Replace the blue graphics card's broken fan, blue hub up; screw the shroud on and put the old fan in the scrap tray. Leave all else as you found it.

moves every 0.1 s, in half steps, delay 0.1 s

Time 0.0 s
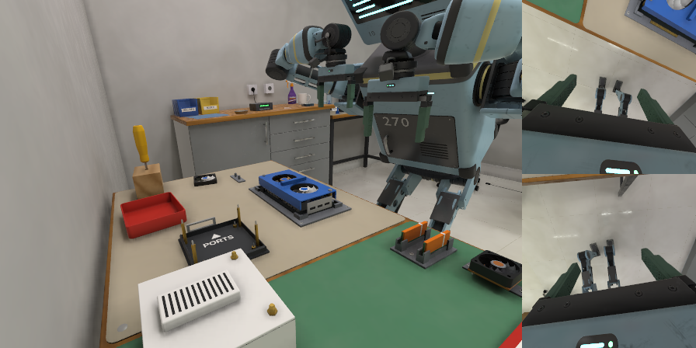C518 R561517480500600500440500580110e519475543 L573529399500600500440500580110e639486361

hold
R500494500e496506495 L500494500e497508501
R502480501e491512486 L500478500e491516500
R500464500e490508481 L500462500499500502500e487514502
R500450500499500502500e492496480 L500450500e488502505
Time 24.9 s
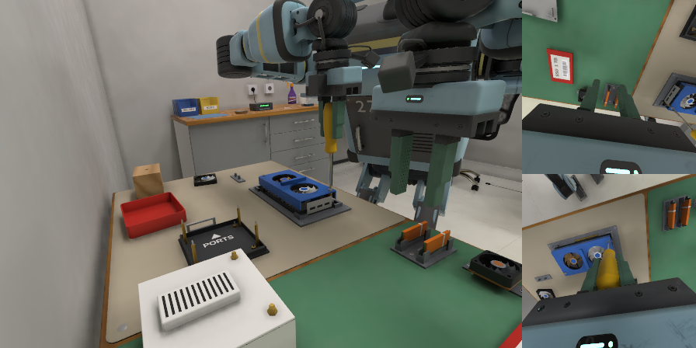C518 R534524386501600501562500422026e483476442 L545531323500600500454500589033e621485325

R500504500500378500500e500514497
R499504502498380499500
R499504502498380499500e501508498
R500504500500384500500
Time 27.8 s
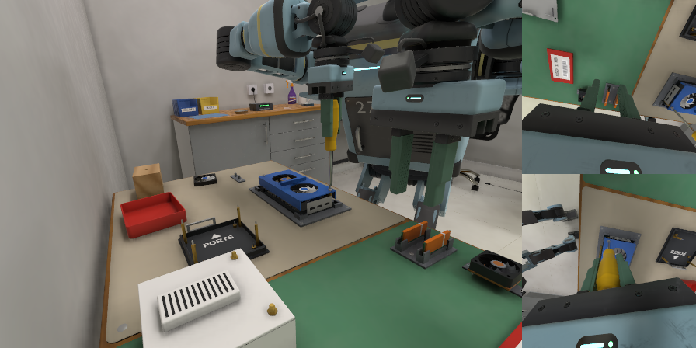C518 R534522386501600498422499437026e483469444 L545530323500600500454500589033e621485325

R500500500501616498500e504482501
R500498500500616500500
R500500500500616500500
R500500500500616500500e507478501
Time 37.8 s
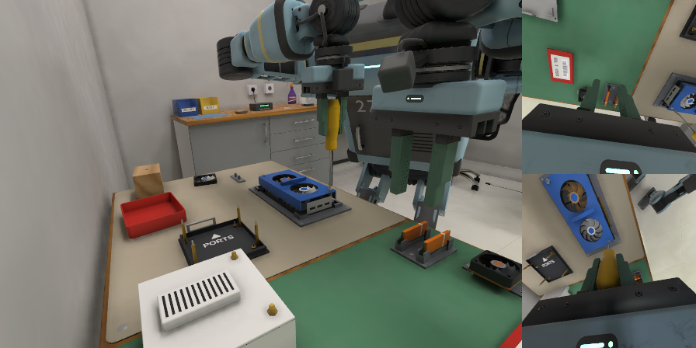C518 R534522386500600502599500513026e483476442 L545531323500600500454500589033e622484325

R500500500500604500500
R502502501502606501500
R500500500500608500500e502484501
R501498498500608500500
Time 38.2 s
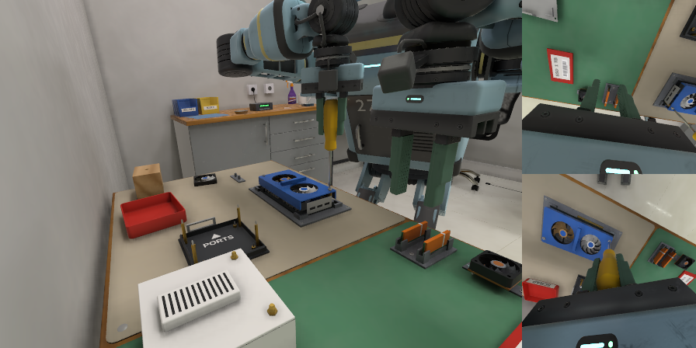C518 R534522386501600501580500440026e483474442 L545531323500600500454500589033e621485325

R500498500500606500500
R500496500500606500500
R500502500500608500500e499484504
R500500500500606500500
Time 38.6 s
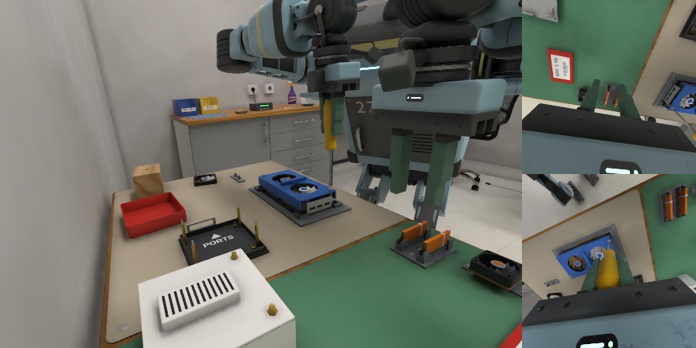C518 R534522386502600500514500401026e483471443 L545531323500600500454500589033e621485325

R501500498500608500500
R500500500500606500500e501482506
R498500499500608500500
R498498499500604500500
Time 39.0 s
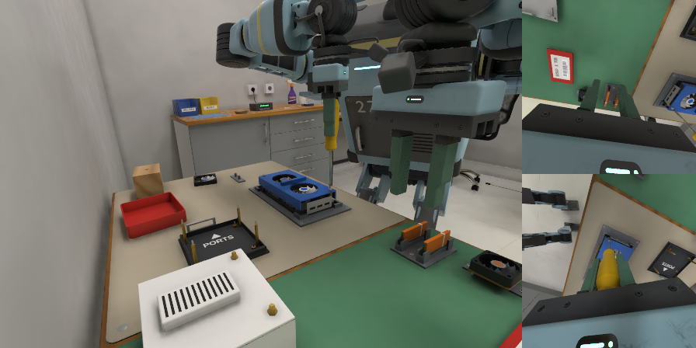C518 R534522386501600498440499420026e483467444 L545531323500600500454500589033e621485325

R500500500501586498500e503484502
R500502500500562500500
R500506500500534500500
R500512500500508500500
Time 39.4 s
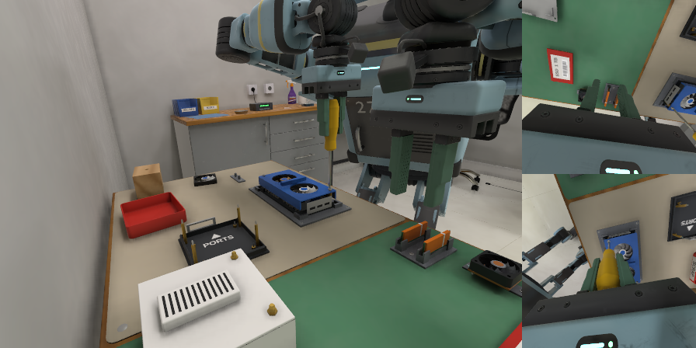C518 R534523386501600498410500457026e484465444 L545531323500600500454500589033e621485325

R500510500500480500500
R498506499500454500500
R500504500500422500500
R500504500500400500500e497518498
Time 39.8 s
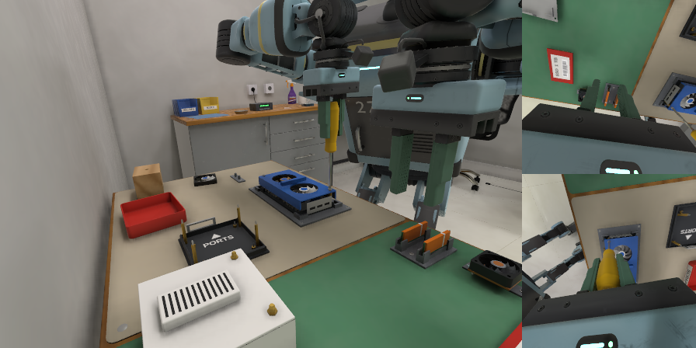C518 R534523386501600499427500431026e483468444 L545531323500600500454500589033e621485325

R500504500500392500500
R500504500500390500500e497516498
R500504500500388500500
R499504502500388500500e498510496
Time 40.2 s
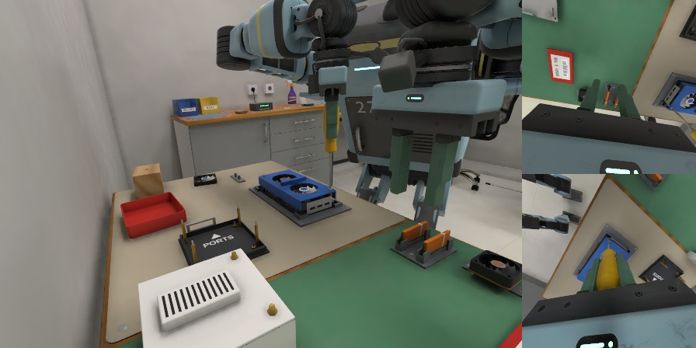C518 R534523386502600500498500400026e483471443 L545530323500600500454500589033e621485325

R499504502500390500500
R499504502500388500500
R500504500500390500500e502512494
R500504500500390500500
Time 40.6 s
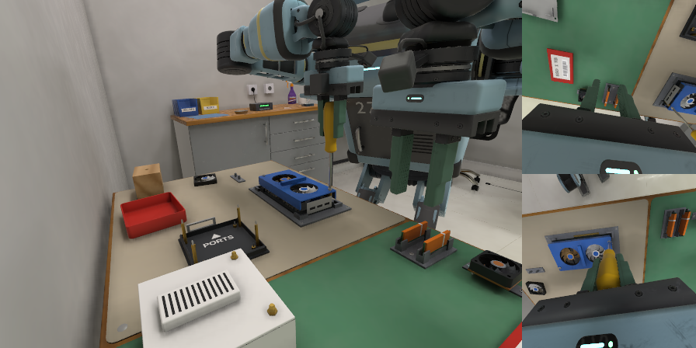C518 R534523386501600501570500429026e483474442 L545531323500600500454500589033e621485325

R499504502500390500500
R497504500500390500500e501512496
R497504500500388500500
R500504500500394500500
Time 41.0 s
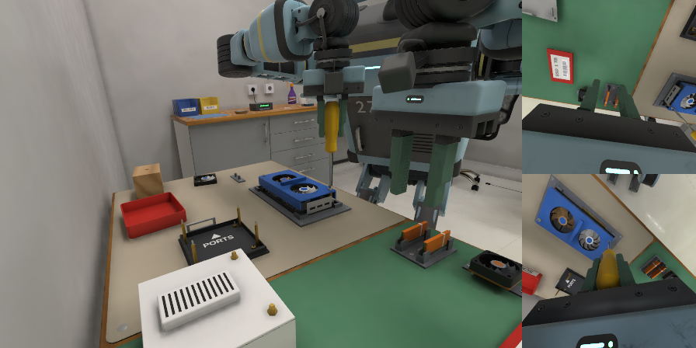C518 R534523386500600502600500492026e483475442 L545531323500600500454500589033e621485325

R500504500500412500500e502506497
R497504500500434500500
R497504500500464500500
R499504502500488500500
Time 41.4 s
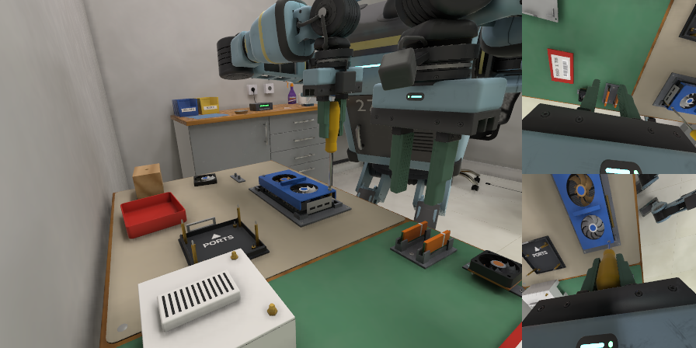C518 R534523386499600501587500549026e483477441 L545531323500600500454500589033e622484325

R500504500
hold
R500502500
R500486500
R499470502500508500500
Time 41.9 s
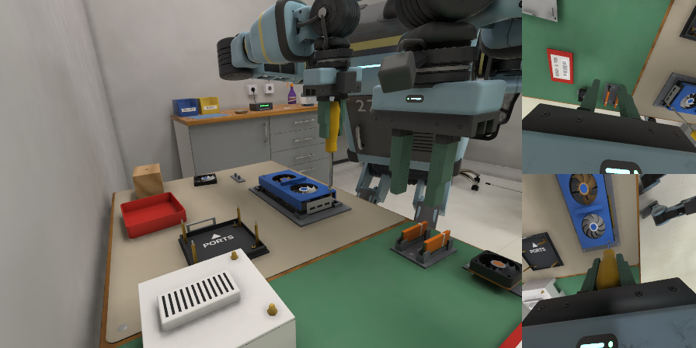C518 R534523386499600502587500550026e483477441 L545531323500600500454500589033e622484325

R491464508500538500500
R483472515500572500500
R478484518500598500500e486478527
R475494521500608500500e484482530
